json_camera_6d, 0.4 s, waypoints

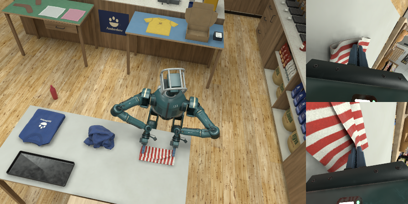R -85 424 2005, -18 98 2, -7 0 -100, 2. L 173 450 2006, -18 98 1, -5 1 -100, 3. Base. Camera 2618, 7 -66 -75
{"right": {"position": [-0.085, 0.424, 2.005], "rotation": [0.980, 0.185, -0.069, -0.070, 0.003, -0.998], "gripper": 0.002}, "left": {"position": [0.173, 0.450, 2.006], "rotation": [0.982, 0.184, -0.050, -0.052, 0.005, -0.999], "gripper": 0.003}, "base": [0.000, 0.000, 0.000]}

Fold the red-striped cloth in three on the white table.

{"right": {"position": [-0.085, 0.424, 2.007], "rotation": [0.980, 0.187, -0.067, -0.068, 0.000, -0.998], "gripper": 0.000}, "left": {"position": [0.172, 0.450, 2.008], "rotation": [0.982, 0.182, -0.052, -0.052, -0.004, -0.999], "gripper": 0.000}, "base": [0.000, 0.000, 0.000]}
